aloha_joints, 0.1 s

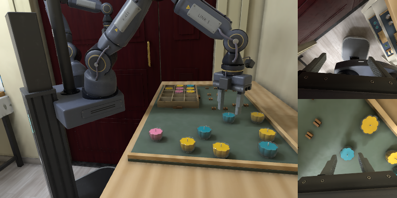R joints 44 30 -20 81 0 53 -56, 306 -631 911, 0 0 -100, -7 -100 0, 55. L joints -32 -2 -7 117 -19 75 32, 308 162 1097, 0 0 -100, 0 -100 0, 110. Torso joints 536. Base. Camera -286 -938 1166, 59 74 -32, 77 -63 -5
[-0.563, -0.030, -0.120, 2.037, -0.331, 1.305, 0.559, 1.00, 0.771, 0.522, -0.352, 1.408, 0.001, 0.930, -0.979, 0.50, 0.536, 0.000, 0.000, 0.000]

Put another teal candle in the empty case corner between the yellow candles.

[-0.563, -0.030, -0.120, 2.037, -0.331, 1.305, 0.559, 1.00, 0.777, 0.541, -0.348, 1.414, 0.006, 0.905, -0.980, 0.50, 0.536, 0.000, 0.000, 0.000]
